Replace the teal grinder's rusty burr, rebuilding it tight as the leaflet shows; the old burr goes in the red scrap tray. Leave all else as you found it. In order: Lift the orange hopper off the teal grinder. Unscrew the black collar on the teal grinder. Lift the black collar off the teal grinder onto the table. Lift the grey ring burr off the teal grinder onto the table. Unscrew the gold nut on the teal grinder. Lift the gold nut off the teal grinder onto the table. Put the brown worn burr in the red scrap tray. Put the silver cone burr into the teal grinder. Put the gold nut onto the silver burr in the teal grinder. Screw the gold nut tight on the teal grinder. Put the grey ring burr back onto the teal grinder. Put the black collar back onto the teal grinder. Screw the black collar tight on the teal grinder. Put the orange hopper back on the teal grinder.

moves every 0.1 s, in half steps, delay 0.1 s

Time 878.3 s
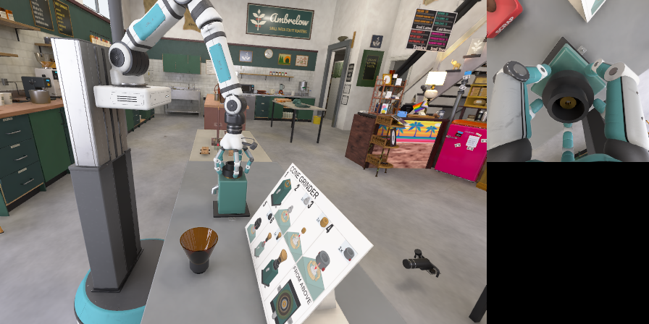C519 R495587463500600499400500504094t500445646i553483646m533545647r468544646l448483646e450434479

R497498499500424500500
R497498499500406500500
R498498501500398500500
R498498501500396500500
R499498498500396500500
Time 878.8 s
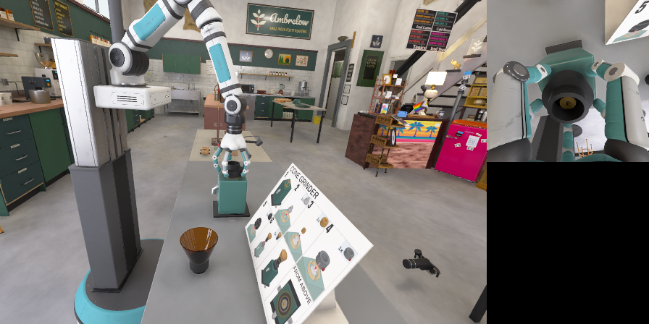C519 R495587463500600499428500431094t500445646i553483646m533545647r468544646l448483646e450434479

R499498498500396500500
R497500499501396502500
R497500499501396502500
R497498499500396500500
R498498501500396500500
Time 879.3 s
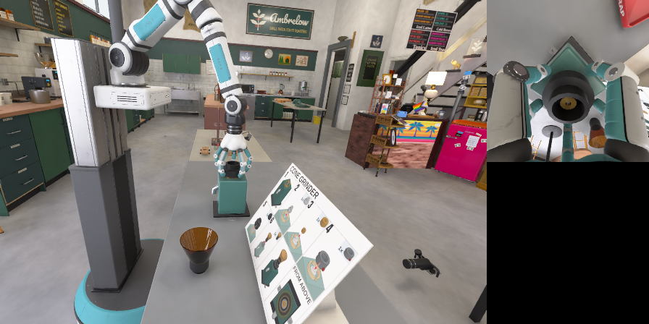C519 R495587463500600500518500402094t500445646i553483646m533545647r468544646l448483646e450434478

R498498501500396500500
R499498498500396500500
R499498498500396500500
R500498500500396500500
R498498501500396500500
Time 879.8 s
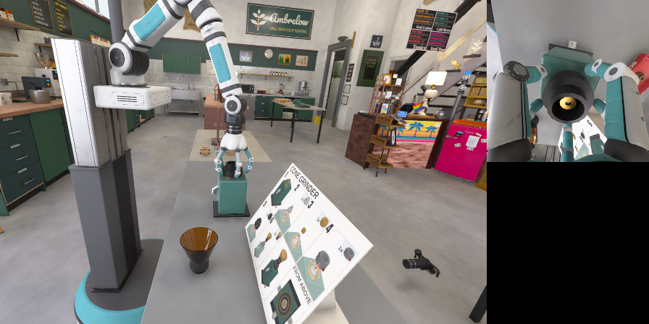C519 R495587463500600500592500461094t500445646i553483646m533545647r468544646l448483646e450434478

R497498499500396500500
R497498499500396500500
R497500499500396500500
R497500499500396500500
R498498501500396500500
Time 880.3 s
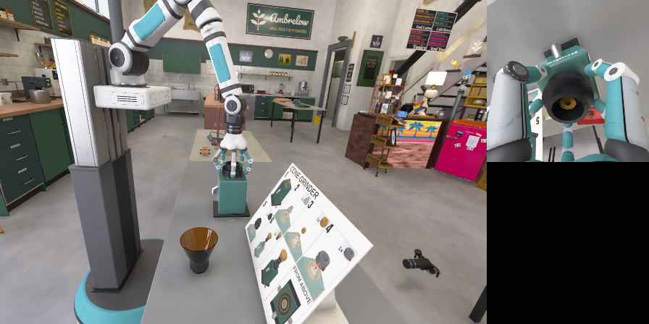C519 R495588463500600500584500555094t500445646i553483646m533545647r468544646l448483646e450434478

R500498500500396500500
R499498498500396500500
R497498499500398500500
R497498499500398500500
R498498501500396500500t500501500i499501500m499499500r501499500l501500500
